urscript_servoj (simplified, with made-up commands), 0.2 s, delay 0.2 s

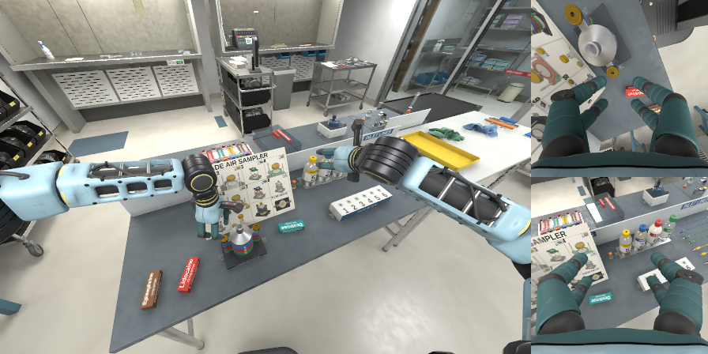R joints 53 66 -44 131 38 -80 150, 543 -259 381, 81 -7 -58, -9 -100 0, 83, tips 19 -50 131, 19 49 131, -19 49 131, -19 -49 131. L joints 101 35 -109 106 95 -75 54, 445 108 219, 0 0 -100, -97 26 0, 33, tips 18 25 131, 19 -25 131, -19 -25 131, -19 25 131. Torso joints 842. Base. Camera 137 -9 698, 73 -7 -68, -10 -100 0
right: servoj([0.9203, 1.1458, -0.7670, 2.2888, 0.6651, -1.4011, 2.6203])
right: rq_move(67)
right: set_thumb([0.019, -0.050, 0.131])
right: set_index([0.019, 0.049, 0.131])
right: set_middle([-0.019, 0.049, 0.131])
right: set_ring([-0.019, -0.049, 0.131])
left: servoj([1.7558, 0.6162, -1.9041, 1.8467, 1.6535, -1.3100, 0.9341])
left: rq_move(179)
left: set_thumb([0.018, 0.025, 0.131])
left: set_index([0.019, -0.025, 0.131])
left: set_middle([-0.019, -0.025, 0.131])
left: set_ring([-0.019, 0.025, 0.131])
set_torso([0.842])
set_base([0.000, 0.000, 0.0000])

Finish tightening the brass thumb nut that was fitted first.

right: servoj([0.9240, 1.1440, -0.7656, 2.2884, 0.6682, -1.4056, 2.6185])
right: set_thumb([0.019, -0.049, 0.131])
left: servoj([1.6917, 0.6057, -1.9817, 1.8253, 1.5802, -1.2082, 1.9476])
left: rq_move(178)
left: set_thumb([0.019, 0.025, 0.131])
left: set_index([0.019, -0.025, 0.132])
left: set_ring([-0.019, 0.026, 0.131])
set_torso([0.840])
set_base([0.000, 0.000, 0.0001])
